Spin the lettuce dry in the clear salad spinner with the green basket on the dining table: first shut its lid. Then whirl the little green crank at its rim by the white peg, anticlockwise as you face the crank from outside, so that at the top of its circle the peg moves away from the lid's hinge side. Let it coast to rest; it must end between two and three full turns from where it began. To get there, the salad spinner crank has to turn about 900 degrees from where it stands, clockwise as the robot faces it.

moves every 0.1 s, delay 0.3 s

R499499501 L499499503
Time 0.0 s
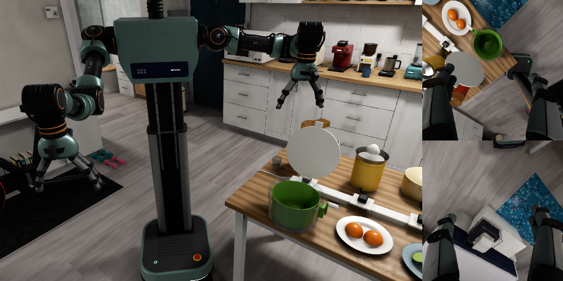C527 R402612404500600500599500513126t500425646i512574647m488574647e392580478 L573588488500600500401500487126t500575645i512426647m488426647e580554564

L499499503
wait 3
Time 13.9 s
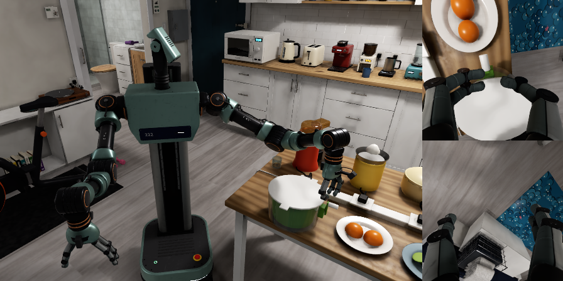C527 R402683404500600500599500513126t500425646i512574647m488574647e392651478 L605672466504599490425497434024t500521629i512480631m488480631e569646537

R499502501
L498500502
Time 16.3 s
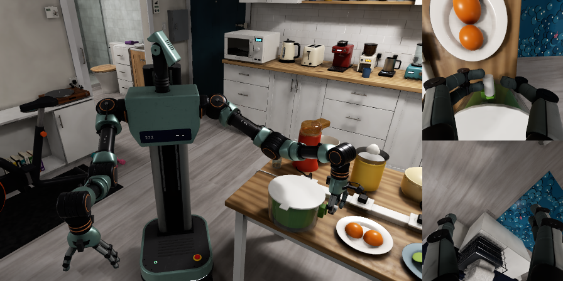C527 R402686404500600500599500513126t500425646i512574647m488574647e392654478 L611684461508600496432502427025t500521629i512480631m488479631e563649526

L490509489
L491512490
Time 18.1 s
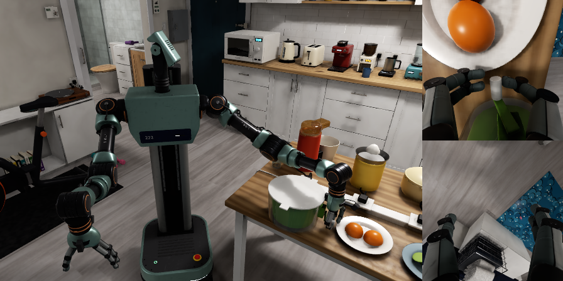C527 R402686404500600500599500513126t500425646i512574647m488574647e392654478 L617708468508600496432502427025t500522629i512480631m488480631e564656535

L506480511
L495479496
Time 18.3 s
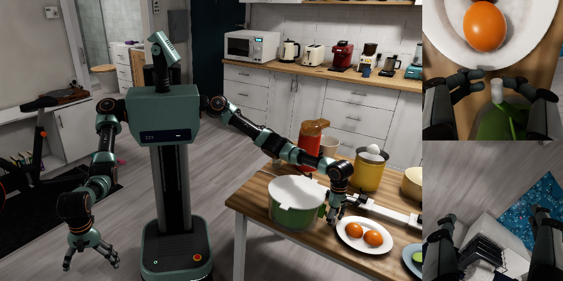C527 R402686404500600500599500513126t500425646i512574647m488574647e392654478 L619707471508600496432502427024t500521629i512480631m488480631e566655538

L485479482
L485478481
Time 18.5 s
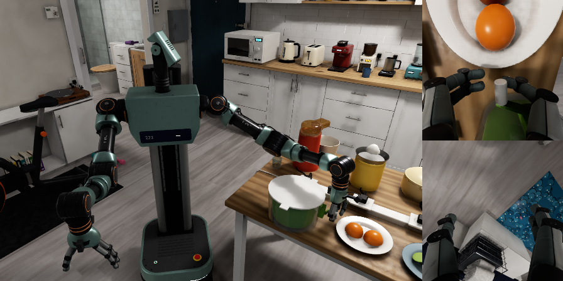C527 R402686404500600500599500513126t500425646i512574647m488574647e392654478 L622704475508600496432502427025t500522630i512480631m488480631e568653541

L491477489
L493479493
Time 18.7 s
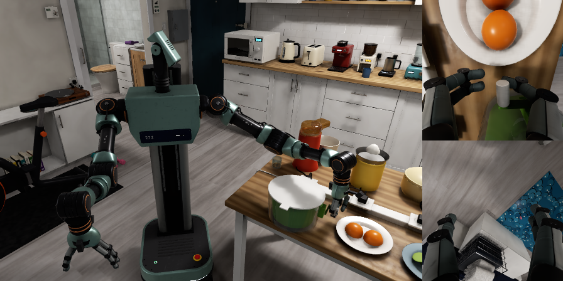C527 R402686404500600500599500513126t500425646i512574647m488574647e392654478 L622699475508600496432502427024t500521630i512480631m488480631e569652541

L492480492
L490482489m500501499
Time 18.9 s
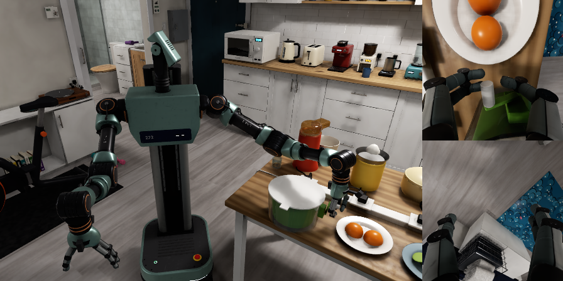C527 R402686404500600500599500513126t500425646i512574647m488574647e392654478 L618695470508600496432502427024t500521630i512480631m488480631e567652536

L488484487
L487488485m500502499
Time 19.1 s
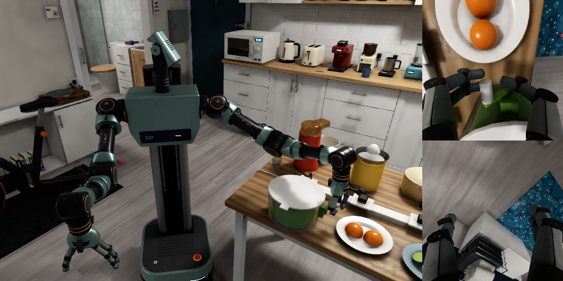C527 R402686404500600500599500513126t500425646i512574647m488574647e392654478 L617691469508600496432502427025t500521630i512480631m488479631e567651535

L486491483m500502499
L486496483
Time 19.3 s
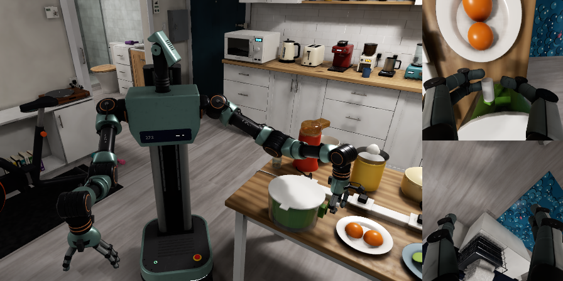C527 R402686404500600500599500513126t500425646i512574647m488574647e392654478 L615687466508600495432502427025t500521630i512480631m488479631e566650532

L487500484
L488505485
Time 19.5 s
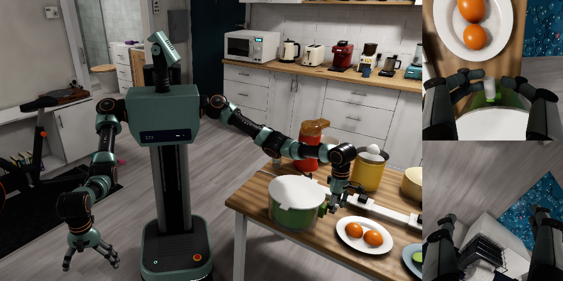C527 R402686404500600500599500513126t500425646i512574647m488574647e392654478 L613685463508600495432502427024t500521630i512480631m488479631e565649528

L489510487
L490514490
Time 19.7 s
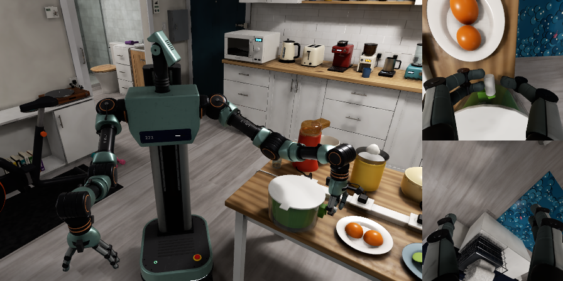C527 R402686404500600500599500513126t500425646i512574647m488574647e392654478 L611684460508600496432502427024t500521630i512480631m488480631e562649525

L494517495m500499500
L503517507
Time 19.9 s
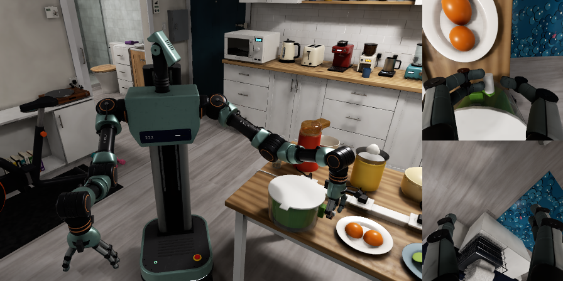C527 R402686404500600500599500513126t500425646i512574647m488574647e392654478 L608685455508600496432502427024t500521630i512480631m488481630e560649521

L511517518
L511518518
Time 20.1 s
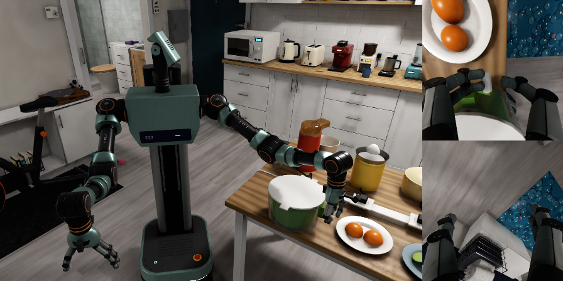C527 R402686404500600500599500513126t500425646i512574647m488574647e392654478 L606688453508600496432502427024t500521630i512480631m488480630e559650520

L506520511
L504520508
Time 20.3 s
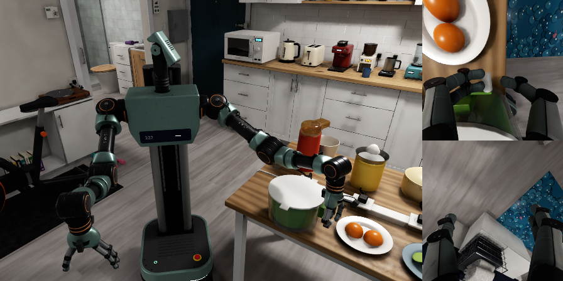C527 R402686404500600500599500513126t500425646i512574647m488574647e392654478 L605691452508600496432502427024t500521630i512480631m488480630e558652521

L505518510m500501500
L507515514
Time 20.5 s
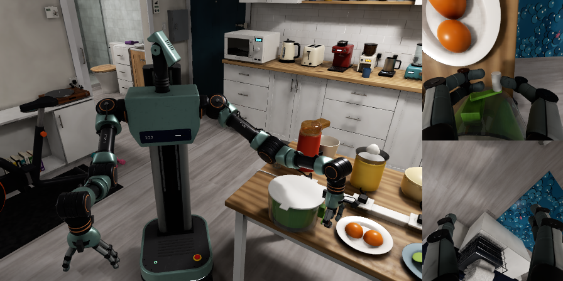C527 R402686404500600500599500513126t500425646i512574647m488574647e392654478 L609697457508600496432502427024t500521629i512480631m488480630e560653525

L509512516
L511509518
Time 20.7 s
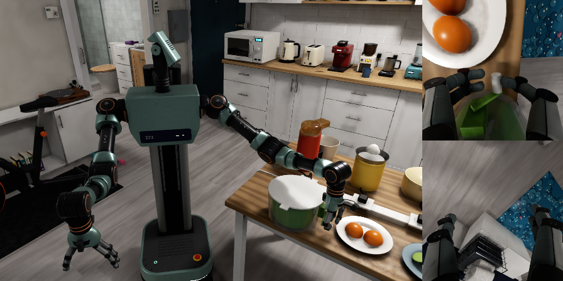C527 R402686404500600500599500513126t500425646i512574647m488574647e392654478 L610701459508600496431502427024t500521629i512480631m488480630e560655526

L511506519
L511499518
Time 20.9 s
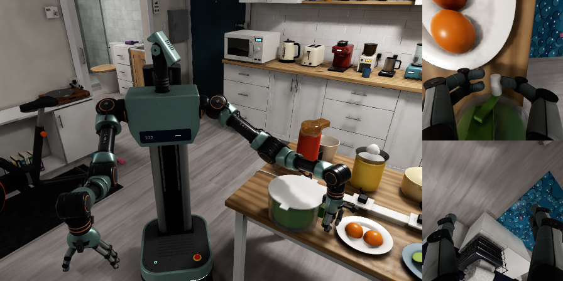C527 R402687404500600500599500513126t500425646i512574647m488574647e392654478 L611704460508600496432502427024t500521629i512480631m488480630e561656529

L511493518
L510490517
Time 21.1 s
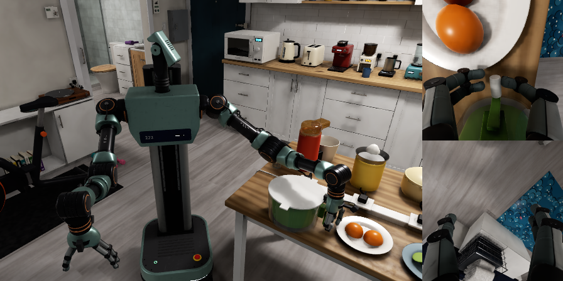C527 R402686404500600500599500513126t500425646i512574647m488574647e392654478 L614707465508600496432502427024t500521629i512480631m488480630e563656532

L509489516
L508485515
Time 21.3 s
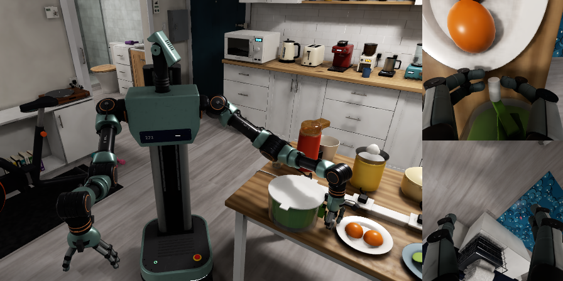C527 R402686404500600500599500513126t500425646i512574647m488574647e392654478 L617708469508600496432502427024t500521629i512480631m488480630e564656535

L506480511
L495479496
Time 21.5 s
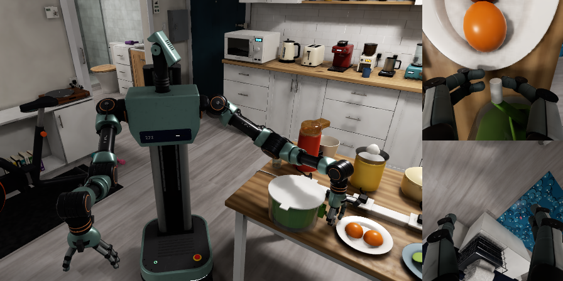C527 R402686404500600500599500513126t500425646i512574647m488574647e392654478 L619707471508600495432502427024t500521629i512480631m488480630e566655538

L486478482
L485478482
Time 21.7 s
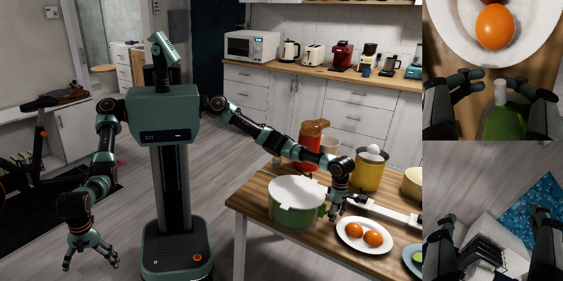C527 R402686404500600500599500513126t500425646i512574647m488574647e392654478 L621704475508600496432502427025t500522630i512480631m488480630e568653541

L490477489
L493478493
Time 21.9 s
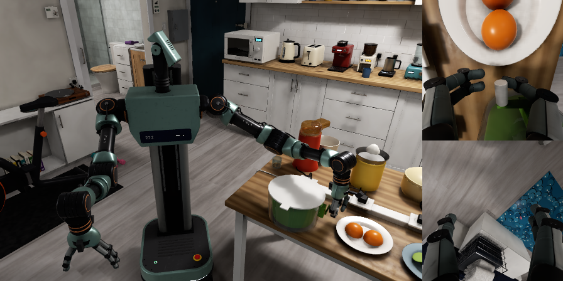C527 R402686404500600500599500513126t500425646i512574647m488574647e392654478 L621699475508600496432502427024t500521630i512480631m488480630e569652541

L492480492
L490482489
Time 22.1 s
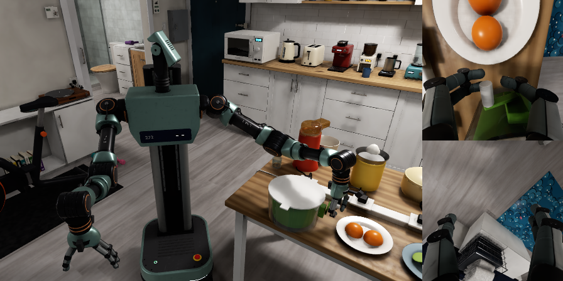C527 R402686404500600500599500513126t500425646i512574647m488574647e392654478 L618695470508600496432502427024t500521630i512480631m488480630e567652537

L489485486
L487488485
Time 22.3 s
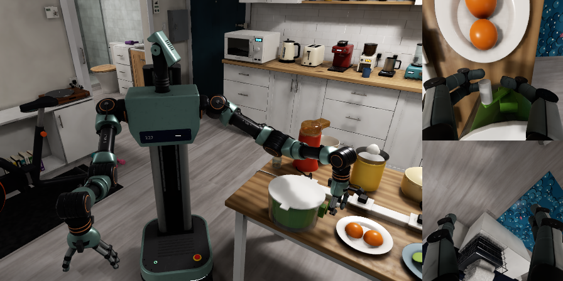C527 R402686404500600500599500513126t500425646i512574647m488574647e392654478 L617691469508600496432502427024t500521630i512480631m488480631e567651535

L486491484
L486496483
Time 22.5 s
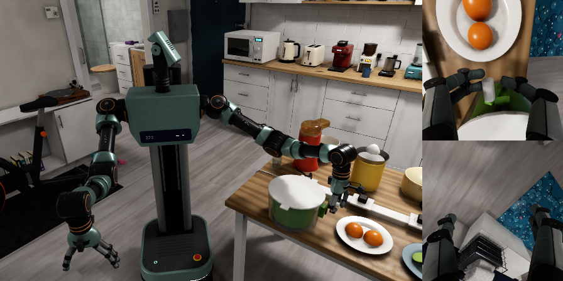C527 R402686404500600500599500513126t500425646i512574647m488574647e392654478 L615687466508600495432502427024t500521630i512480631m488480631e566650532

L487501484
L488507486
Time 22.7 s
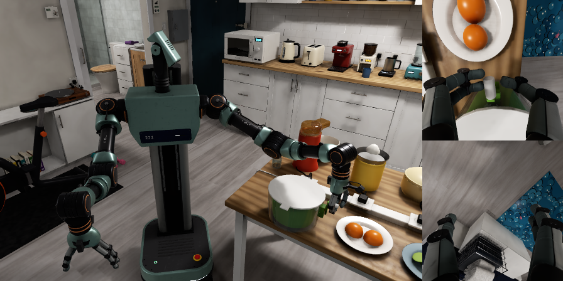C527 R402686404500600500599500513126t500425646i512574647m488574647e392654478 L613685463508600495432502427024t500521630i512480631m488480631e565649528

L491513489
L494517494
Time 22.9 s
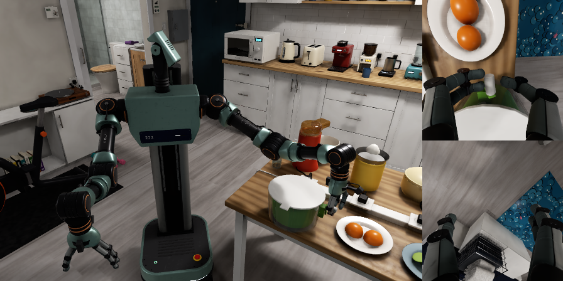C527 R402686404500600500599500513126t500425646i512574647m488574647e392654478 L610684459508600496432502427024t500521630i512480631m488480631e563649525

L498515498
L504498497
